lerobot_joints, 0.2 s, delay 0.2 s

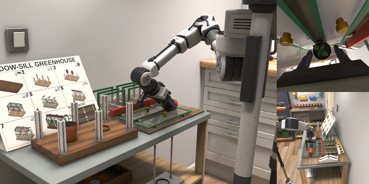R joints 48 109 -115 129 80 -108 -11, 598 -112 58, 0 -77 -64, 100 -1 1, 72. Torso joints 603. Base. Camera -202 957 446, 65 -72 -25, -74 -67 1
{"j1.pos": 48.0, "j2.pos": 108.9, "j3.pos": -114.7, "j4.pos": 129.3, "j5.pos": 79.7, "j6.pos": -108.2, "j7.pos": -10.7, "grip.pos": 66, "t1.pos": 603.3, "forward.pos": 0.0, "left.pos": 0.0, "turn_left.pos": 0.0}

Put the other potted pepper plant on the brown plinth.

{"j1.pos": 48.6, "j2.pos": 108.6, "j3.pos": -116.7, "j4.pos": 129.2, "j5.pos": 78.1, "j6.pos": -108.1, "j7.pos": -11.5, "grip.pos": 66, "t1.pos": 603.3, "forward.pos": -0.1, "left.pos": -0.2, "turn_left.pos": 0.0}
